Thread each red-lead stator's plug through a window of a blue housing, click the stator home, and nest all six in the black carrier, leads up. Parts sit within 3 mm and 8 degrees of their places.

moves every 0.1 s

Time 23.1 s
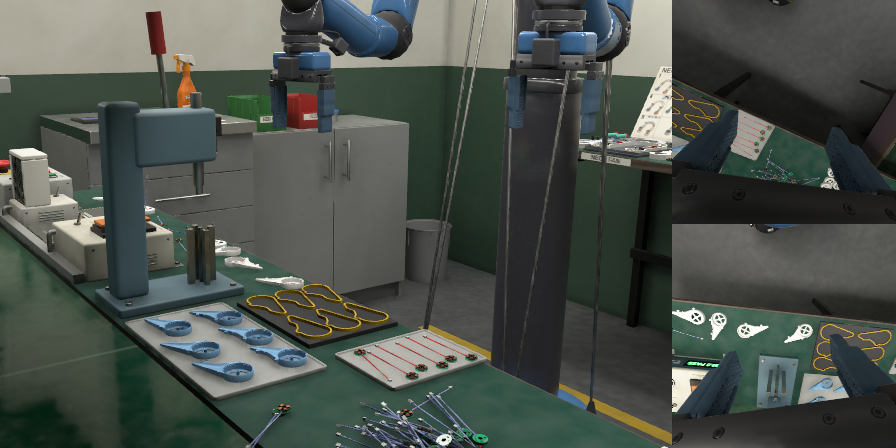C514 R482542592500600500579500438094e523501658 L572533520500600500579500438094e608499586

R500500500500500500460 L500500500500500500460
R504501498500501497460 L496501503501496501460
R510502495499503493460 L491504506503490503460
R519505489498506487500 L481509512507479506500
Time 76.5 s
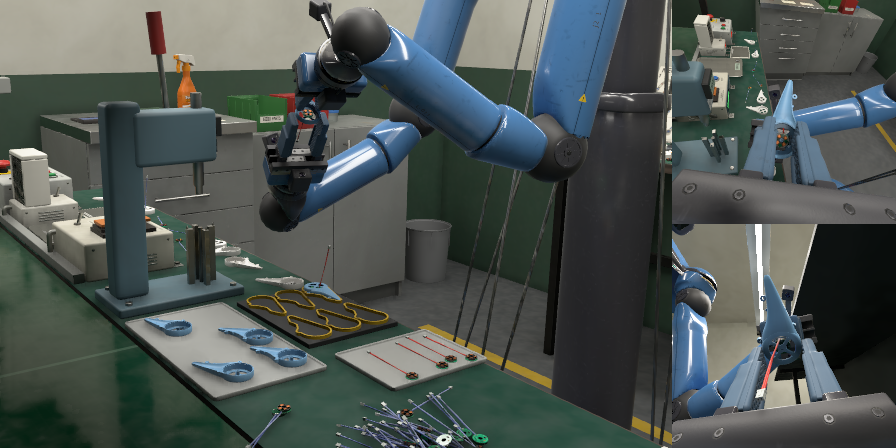C514 R486532550524424440406498465039e534536616 L486526552469542585594503533020e573539520

L501498499
L501499499
hold
hold
L500500500500500500488
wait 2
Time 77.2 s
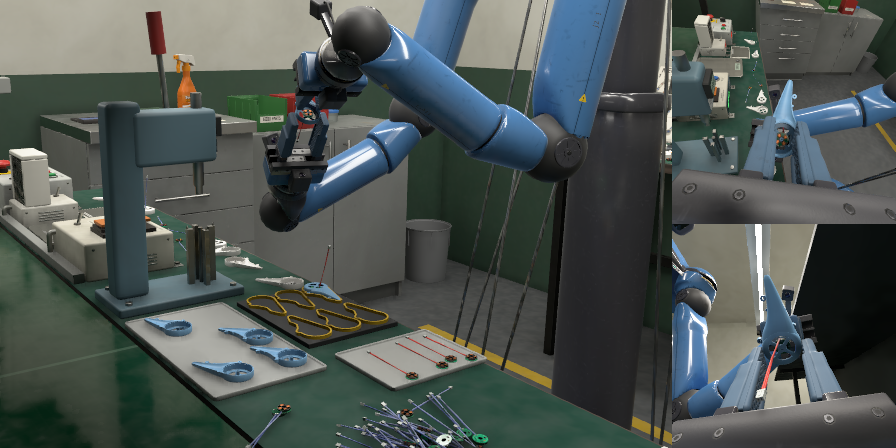C514 R486532550524424440406498465039e534536616 L486526552469542585594503533020e573539520

hold
hold
hold
hold
L500501502
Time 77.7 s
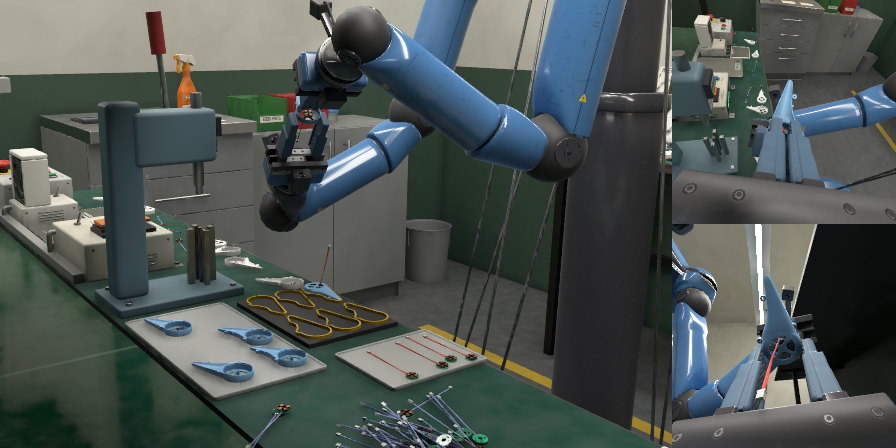C514 R486532550524424440406498465039e534536616 L486526552469542585594503533006e573539520

L499503503501499499500
L498504503502495496500
L498503502502492493500
L499503502502493495500
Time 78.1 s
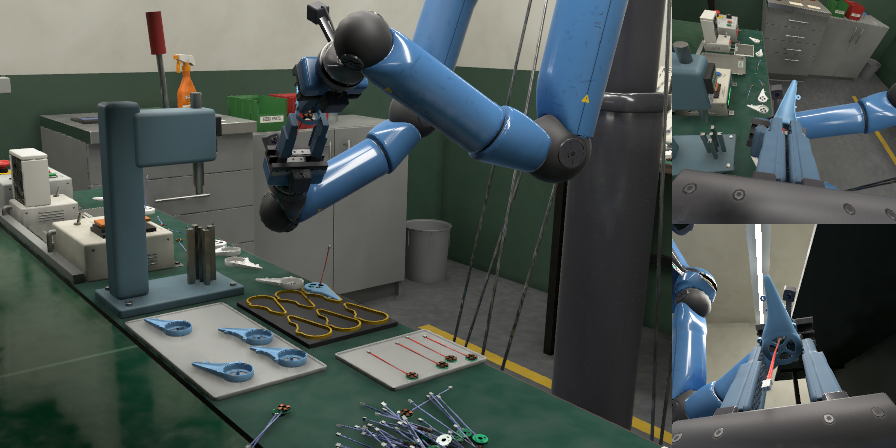C514 R486533551523424440406498465039e534536616 L485527553466542584592497539006e575539520

L498504503501496497500
L498505504
L498506504
L498506505
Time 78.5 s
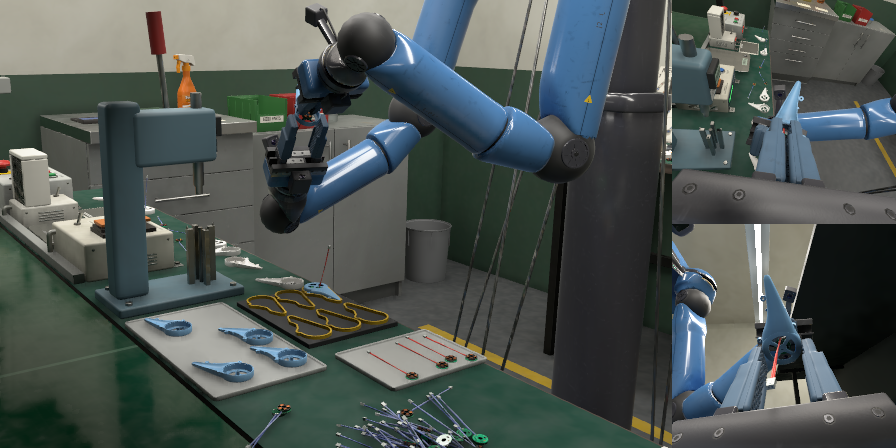C514 R486533551523423440406499466039e534536616 L485528554464542583591495542007e576539521

L499506505
hold
L499505504
hold
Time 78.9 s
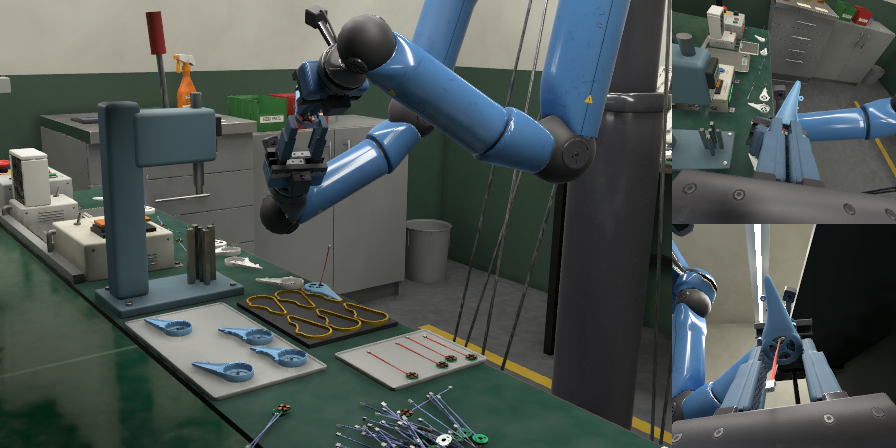C514 R486534551523423440406499466039e534536616 L485529554464542583591495542007e576539521

hold
L499502501
L500499499
L502495495
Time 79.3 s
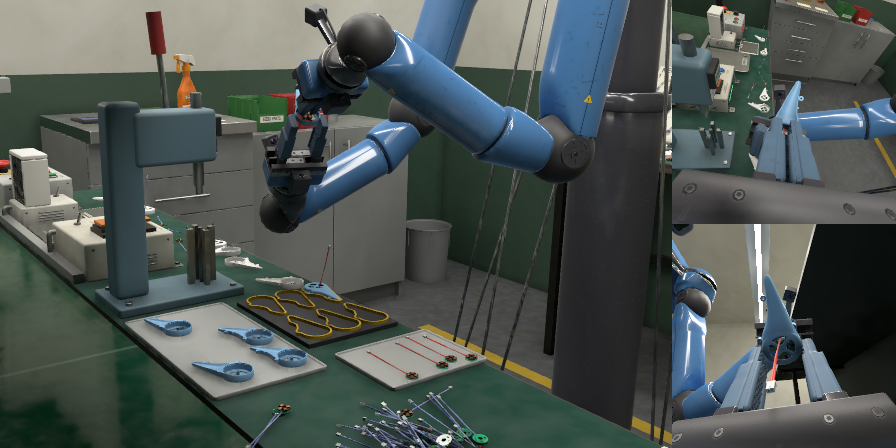C514 R486533551523424440406499465039e534536616 L485528553464543583591494542006e576539521

L503492489500500500523
L500495480500498500500
L496503473499497499500
L491514466498496499500
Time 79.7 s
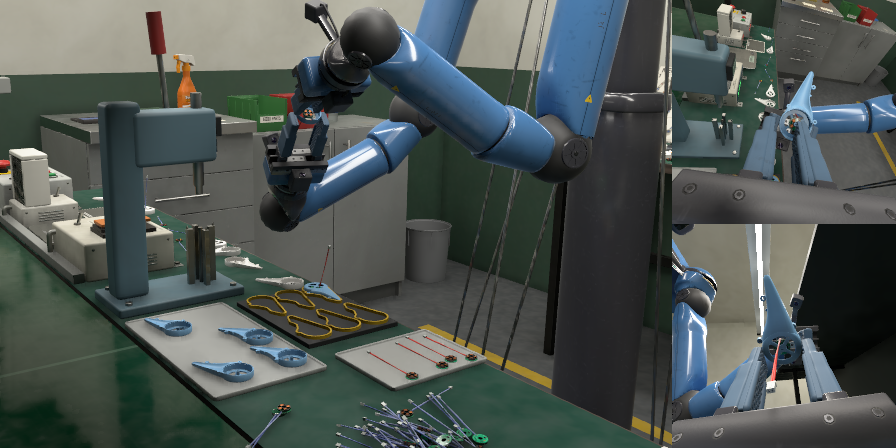C514 R486532551524424440406498465039e534536616 L484528543462544582589494545028e574539519

R501501499500500501500 L487523461498494499500
R506502493501500505500 L487529460498492498500
R512505486503499510500 L489532460497491497500
R521509476505499519500 L491534461496490497500
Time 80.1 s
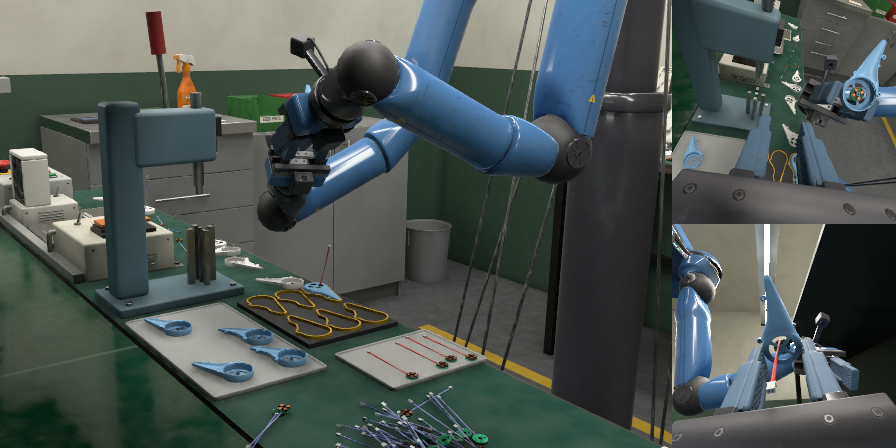C514 R490534546532429438407489465039e533536615 L479541526454548575583493556030e573539516

R529513468506499527500 L493536462495488497500
R533517466506498532500 L495539463495486496500
R534520468505496535500 L498541465495484495500
R533523472503495537500 L500542466494483495500
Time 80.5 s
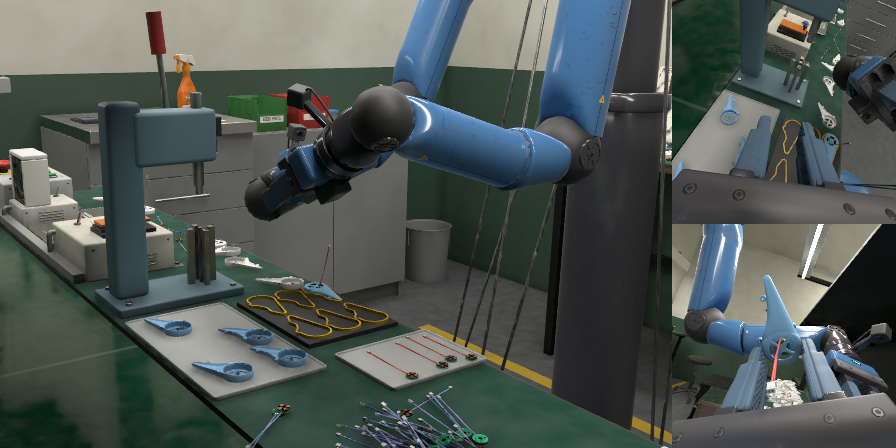C514 R505542531564458436425449459039e529533609 L477558509443556560568492573030e576539517

R530524475500494537500 L501543467493482495500
R527525479498492537500 L503544469493481495500
R524526482497491538500 L505544470493480495500
R521526486495489537500 L507543473493481494500
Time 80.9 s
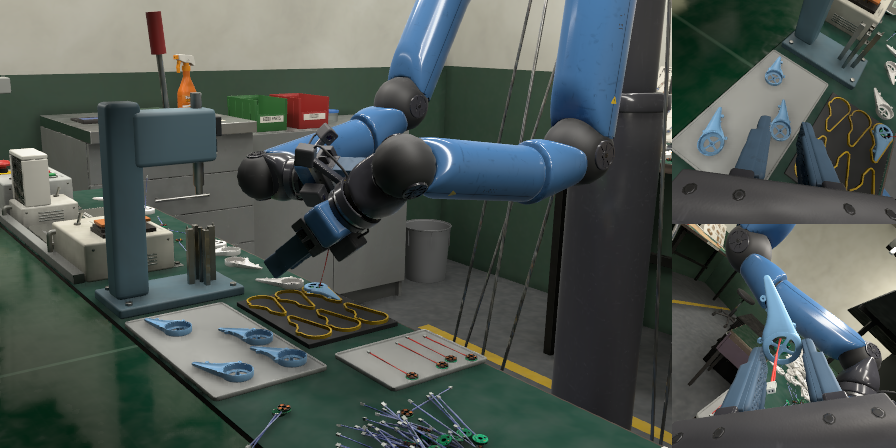C514 R516554522584499446470416455039e527531603 L478578496434565536545496589030e582540520

R519526489493487537500 L509540477494482495500
R515526491492485536500 L507529484495485496500
R511525494492483536500 L506518490496490497500
R507524496492481535500 L503509495498495499500
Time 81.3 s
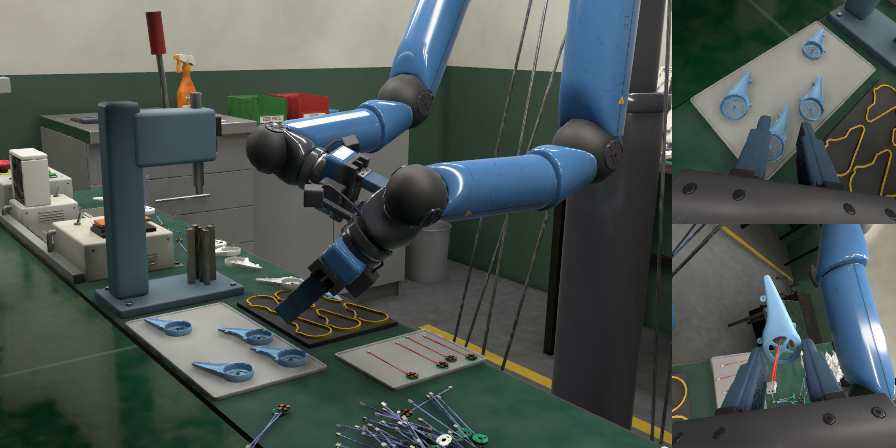C514 R523565519584541465530411467039e528530597 L481590489432571520528500596030e586540523

R503524498492479535500
R500521499492477534500
R497519500492476533500 L500499501
R493516502493474533500
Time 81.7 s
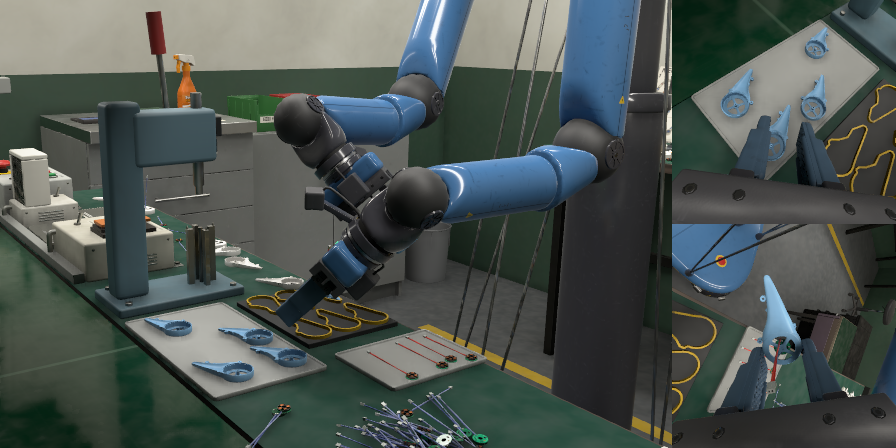C514 R522575519562577484578437497039e532529593 L481590489432571519527500596030e587540523

R491514503494473532500
R489510504495473531500
R487508505497472531500
R485508505499473529500
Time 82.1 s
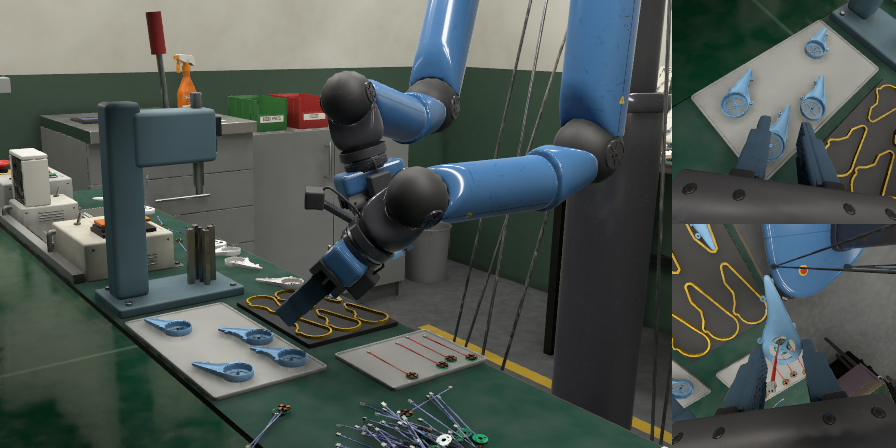C514 R517579520523597497590480538039e539531592 L481590489432571519527500596030e587540523

R486511505500477525500
R490522505500484518500
R494533503500490511500
R498538502
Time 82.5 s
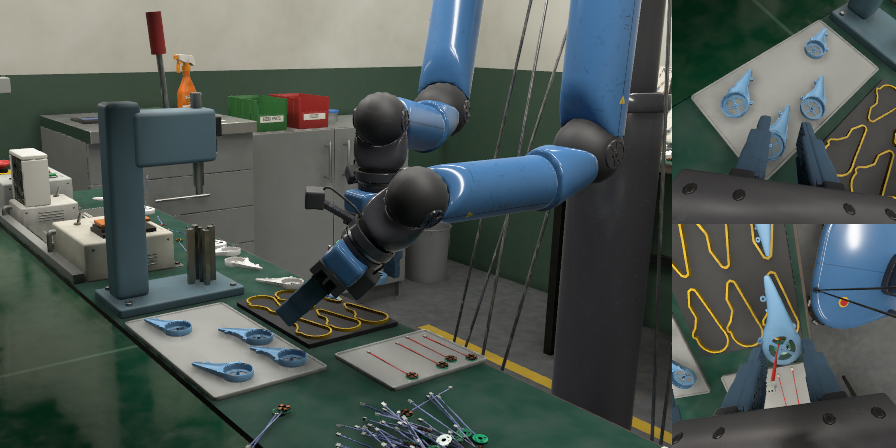C514 R513590522500600500582500557039e544533595 L481590489432571519527500596030e587540523

R500536501
R500526500
R500514500
R500505500
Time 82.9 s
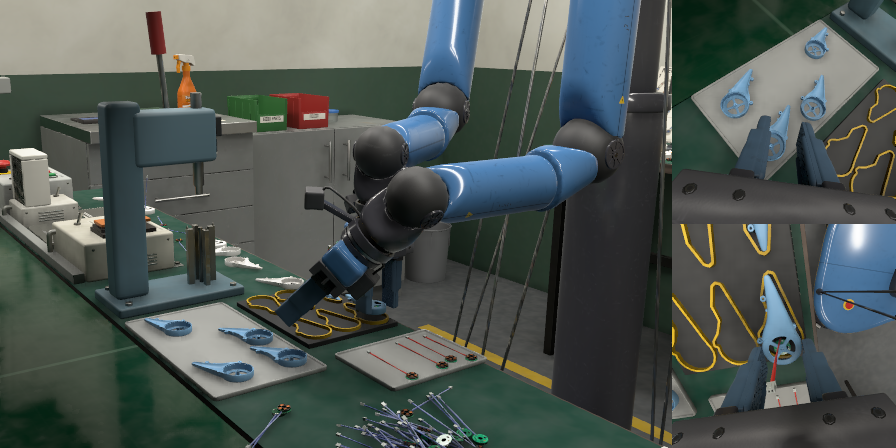C514 R513600522500600500582500557039e544533595 L481590489432571519527500596030e587540523

hold
R500500500
hold
L499501500
R500501500 L495505502
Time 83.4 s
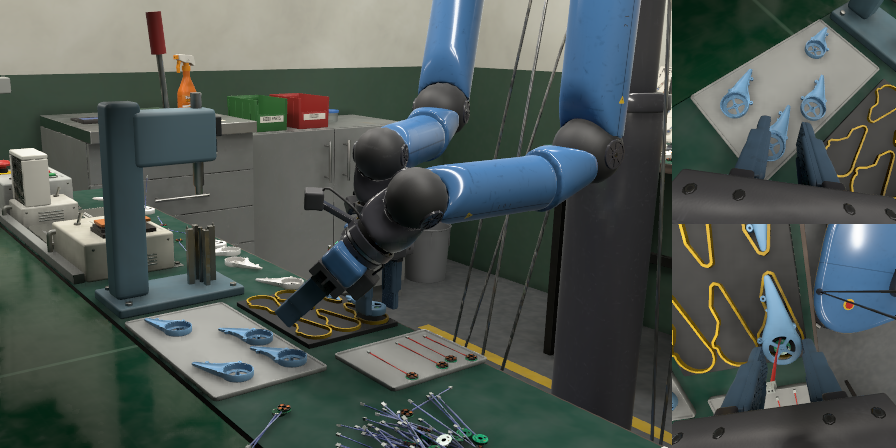C514 R513600522500600500582500557039e544533595 L481590489432571519527500596030e587540523

R501503500 L489509504
R501505501 L482517505
R500506501501500500500 L477522506500499500500
R500506500 L479522506
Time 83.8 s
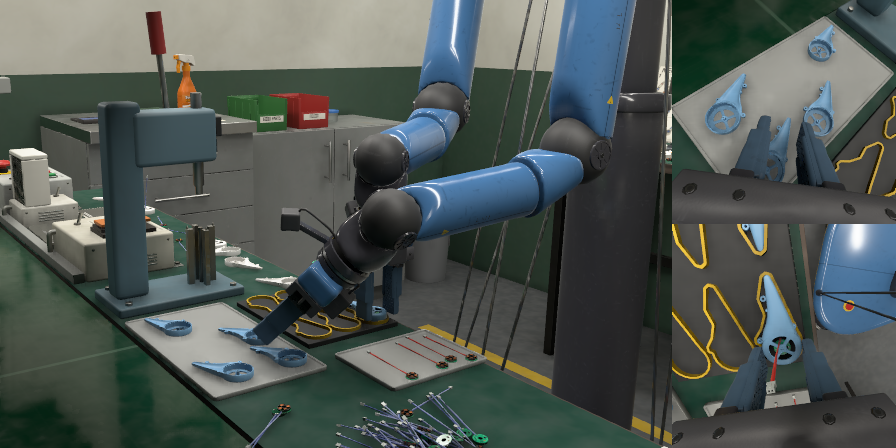C514 R513603522500600501582500557039e544533595 L472598492432571519526500596030e581540520

R500503499 L485518505
R500501500 L492511503
L497506501
L499502500
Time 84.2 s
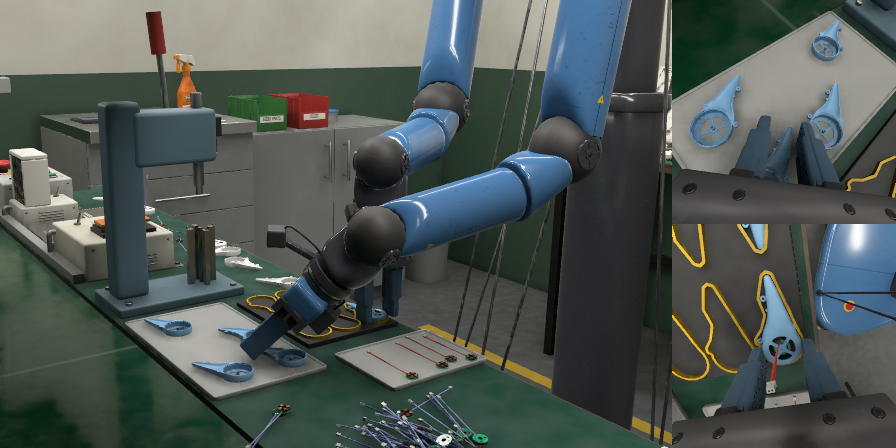C514 R513603522500600501582500557039e543533594 L469603493432571519526500597030e577539518

hold
R500500500500500500510 L500500500500500500481
R500500500500500500503
hold
hold
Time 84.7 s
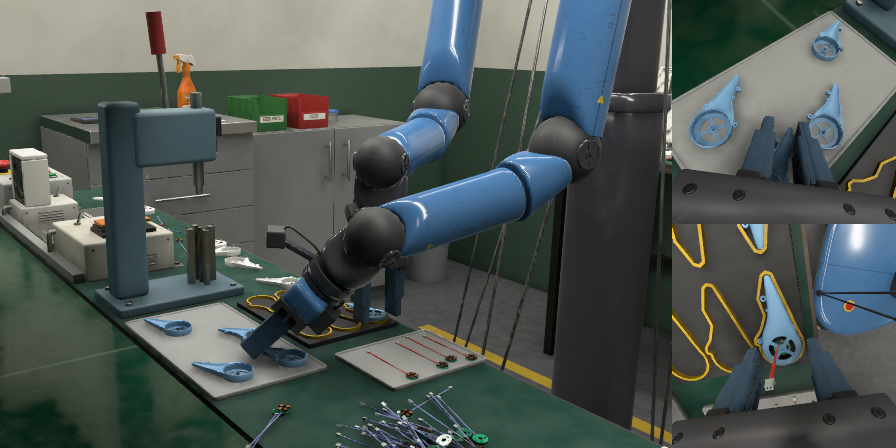C514 R513603522500600501582500557049e544533594 L469603493432571519526500597016e577539518

hold
hold
L500500500500500500494
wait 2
R500495500
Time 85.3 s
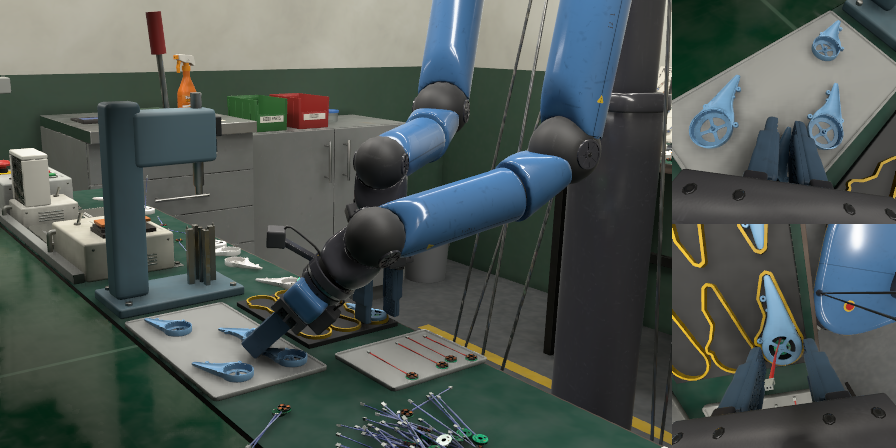C514 R513603522500600501582500557042e544533594 L469603493432571519526500597016e577539518

R500489500 L500499500
R500478501 L501495501
R500466500 L501488502501500501500
R500456500 L503477508506502504500
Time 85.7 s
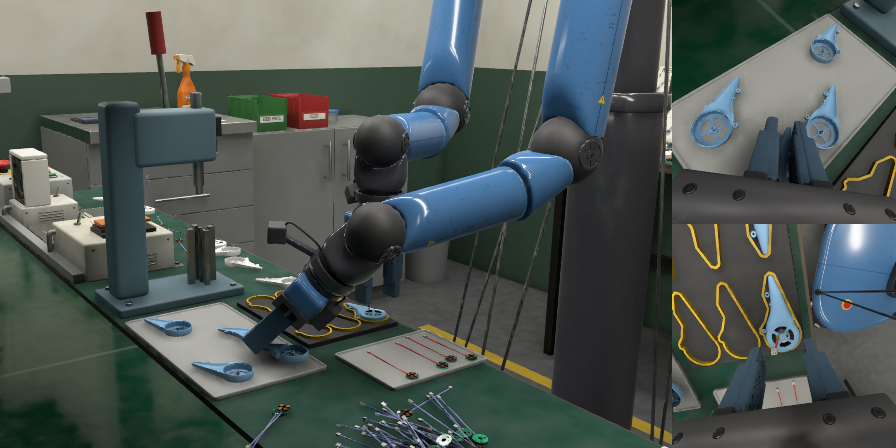C514 R513594522500600501582500557042e544533595 L469601493431570519526499597016e578539518

R502453502500501499510 L507468514512504507500
R507462508499506495500 L511461521519506511500
R514475515499513491500 L513456527524507514500
R522492523499523486500 L514454530526508516500
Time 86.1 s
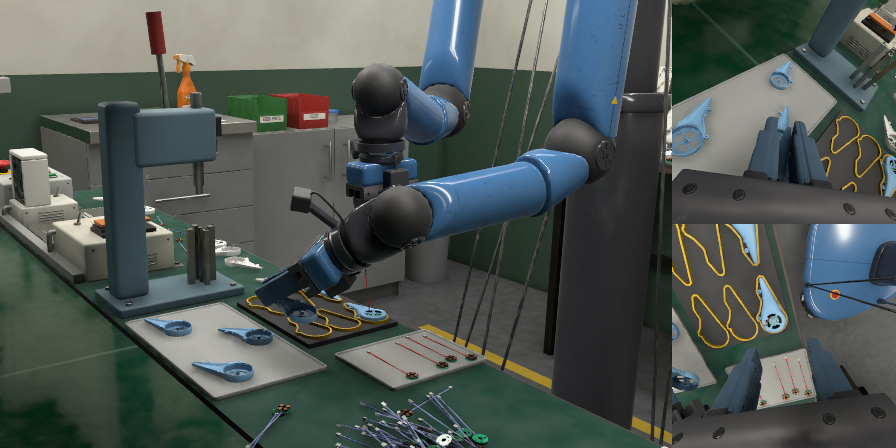C514 R516577525507600499588495548052e544534598 L474584502424551541535479591016e584540521

R527505527498531481500 L515453530527509517500
R527510529499535476500 L516452529527509517500
R525509526501537474500 L517452528527509516500
R521506521503537473500 L518452528527509516500
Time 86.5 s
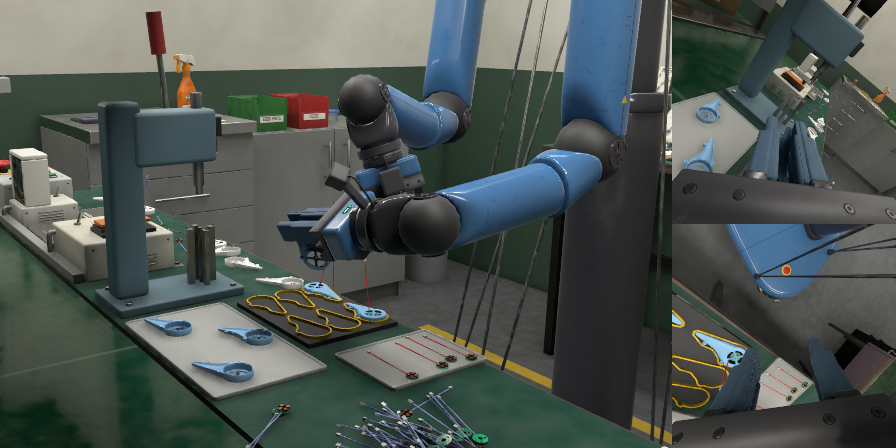C514 R527580537536592486593464500052e548538612 L481564515424511564554456572016e588540524

R517503517504537472500 L518452526528509517500
R512500513505536472500 L518454524527508516500
R508497510506534471500 L517458521524507515500
R504493507507533469500 L514469516518506511500
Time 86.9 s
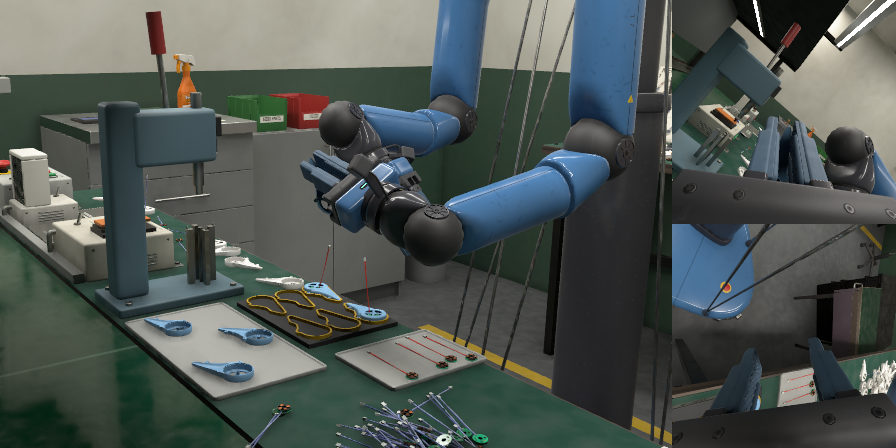C514 R533580543559573465556432452052e553540622 L489543525434468568572448546016e592540527

R499491504508532468500 L509480510512504507500
R493489501508530467500 L504490505507502504500
R489487498508528465500
R484485495508526464500
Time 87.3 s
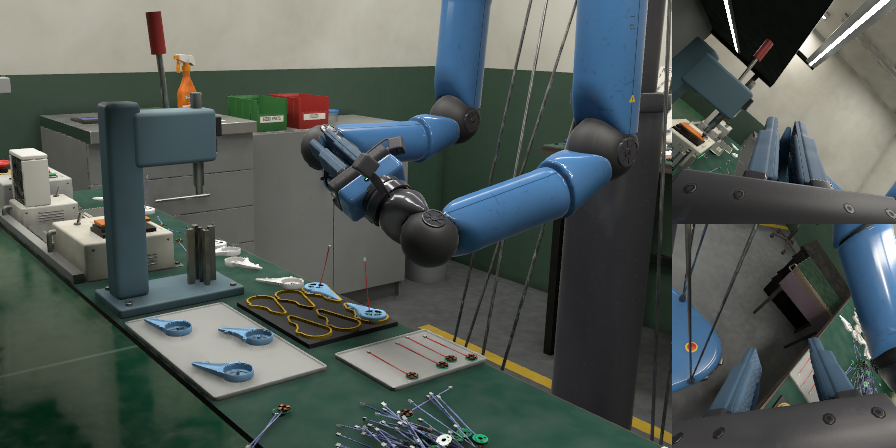C514 R530575544568545442489427432052e554540625 L491538528439456566577448537016e593540527

R480483494508525463500
R475482493507524461500
R470481491506522460500
R465479490505519460500
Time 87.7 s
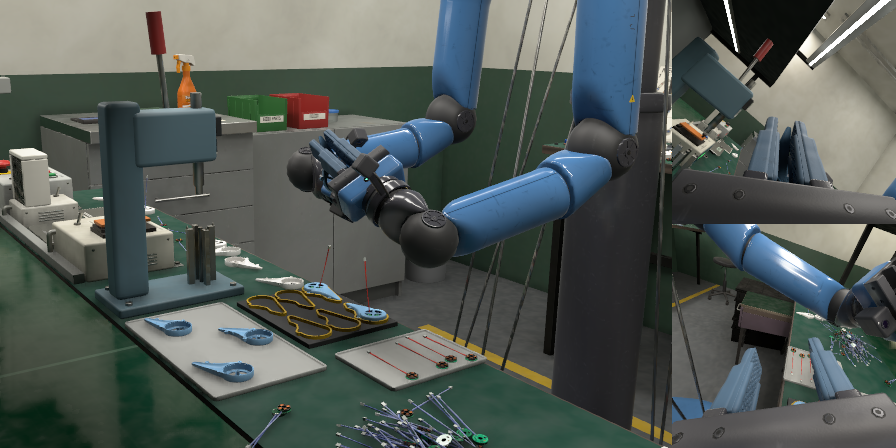C514 R519567541560513421430460441052e552540624 L491538528439456566577448537016e593540527

R461479489503518459500
R459480488501516460500
R460481488500513464500
R468485491500509473500
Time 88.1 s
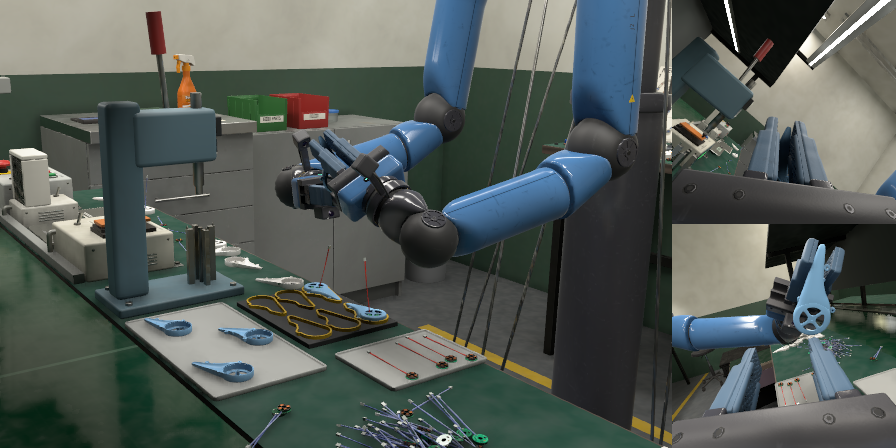C514 R501558536538484409409512460052e546539622 L491538528439456566577448537016e593540527

R479491494500506483500
R490496497499503492500
hold
R501500499500500500500
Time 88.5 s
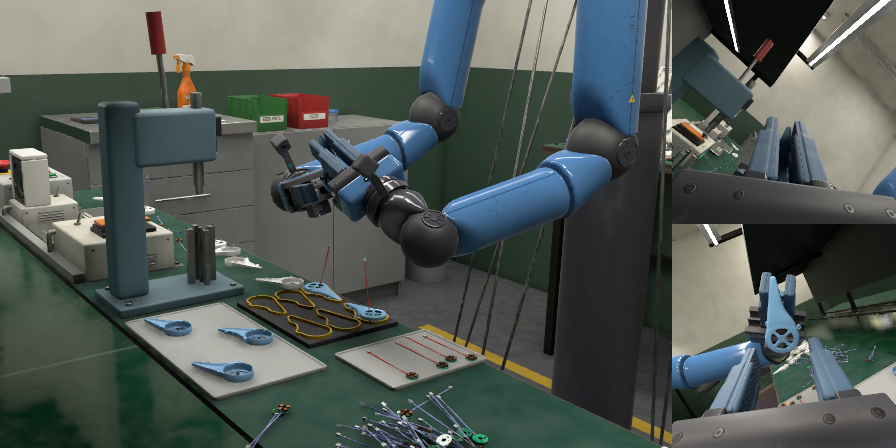C514 R495556534531478407411527464052e544539621 L491538528439456566577448537016e593540527

hold
hold
R501499497501500499500
R503498493
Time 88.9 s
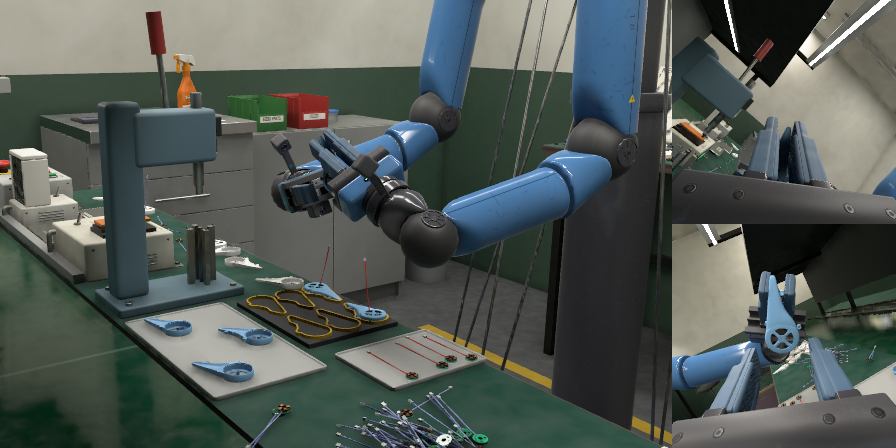C514 R496556533530478407411528464052e544539621 L491538528439456566577448537016e593540527

R505497490501499498500
R505497488
R504498490500500499500
R502499493500500499500
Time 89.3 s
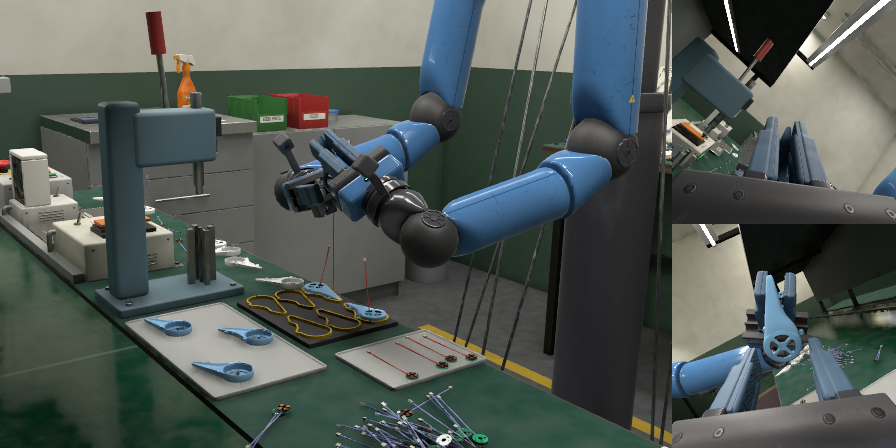C514 R498555529531478407412530464052e545539620 L491538528439456566577448537016e593540527

R501499497
hold
hold
R500500500500500500460
R500500500500500500460
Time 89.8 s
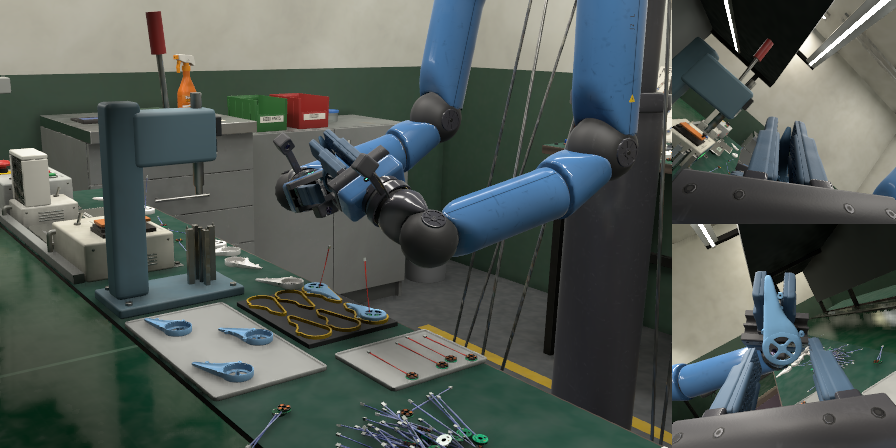C514 R498554528531478407412531464052e545539620 L491538528439456566577448537015e593540527

R500500500500500500460
hold
R500500501500500500460
hold
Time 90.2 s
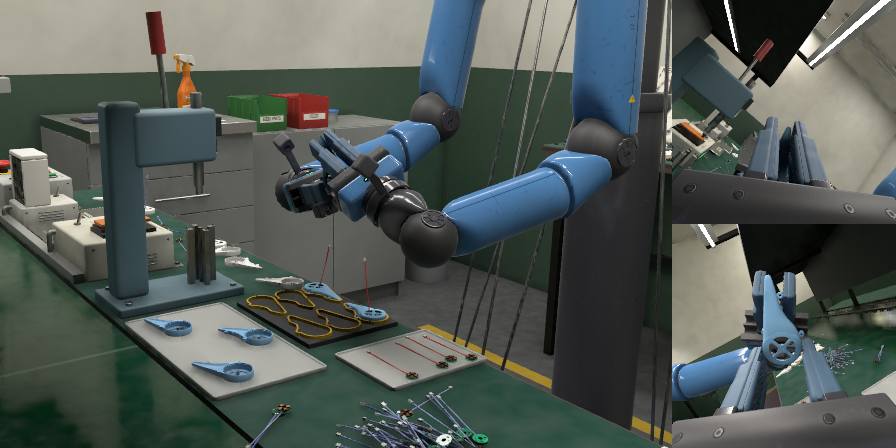C514 R498555528531478407412531464039e545539620 L491538528439456566577448537016e593540527

hold
hold
R500500500
hold
hold
L500499500500500500514
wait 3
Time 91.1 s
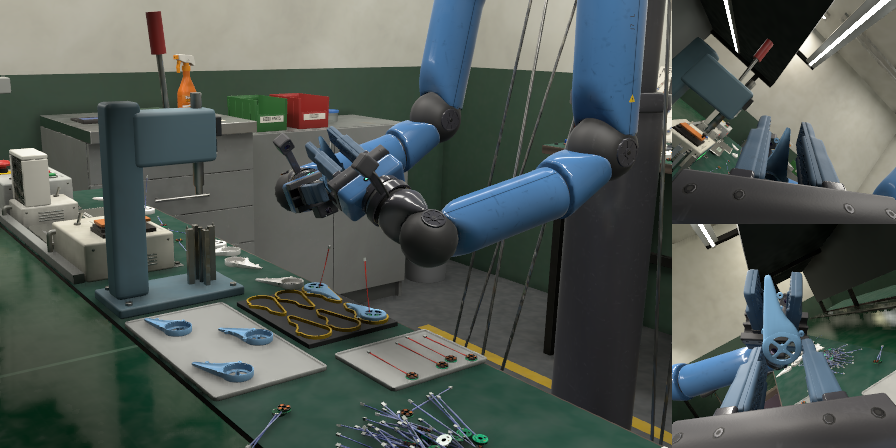C514 R498555528531478407412531464039e545539620 L491538528439456566577448537029e593540527

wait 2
L501500498
L502499495
L504501489497500500490
L508506481492499500500
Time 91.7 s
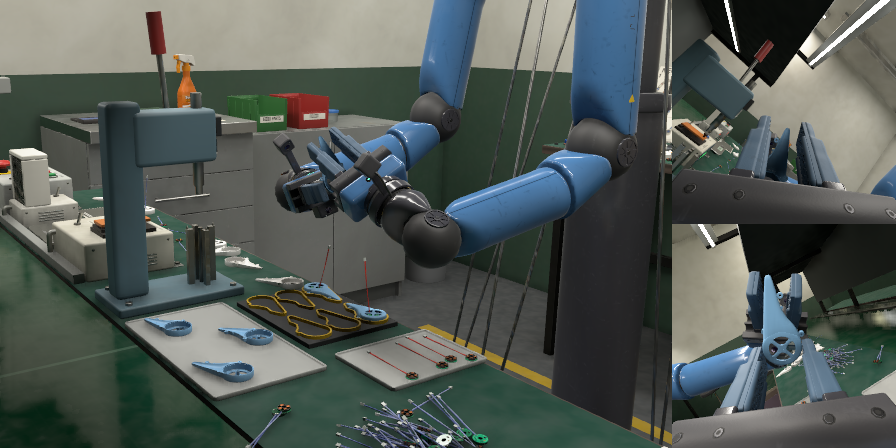C514 R498555528531478407412531464039e545539620 L492538525439457567577449538029e592540527

L512515475485498500500
L515526472477497500500
R498501502499501503500 L517535470472497499500
R492503505497503509500 L518539469470498498500
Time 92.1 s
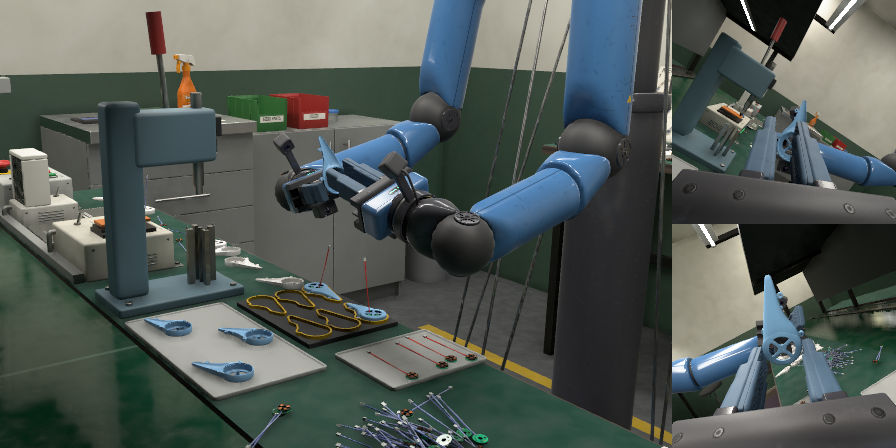C514 R497555528530478407411529464039e544539620 L498549513436480574575463555020e589540526

R483506511494505517500 L518541469469500497500
R474510517492509526500 L519542468469502495500
R469512520490511533500 L519542467470503494500
R468512521489511534500 L520542467472504493500
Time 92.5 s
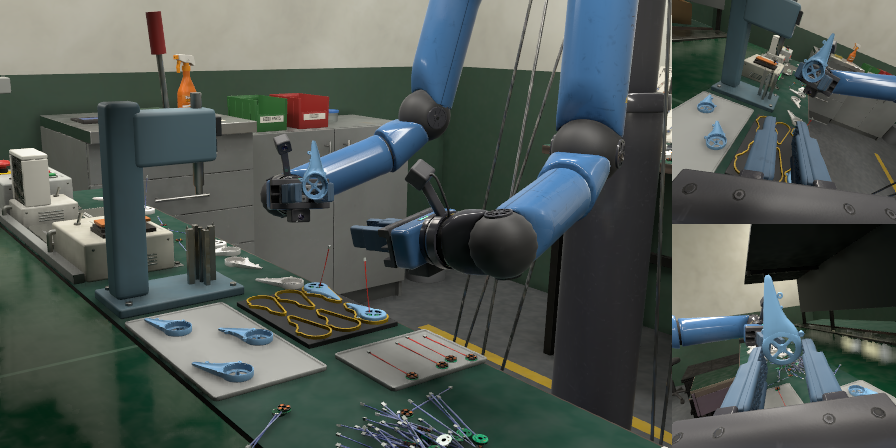C514 R487559535527478406404490475039e538537619 L507567499437519575575487565020e585540521

R472510518490510529500 L520542466473505491500
R481507513493508521500 L521542465475506489500
R489503507497504513500 L521540466477507488500
L521537468480507488500
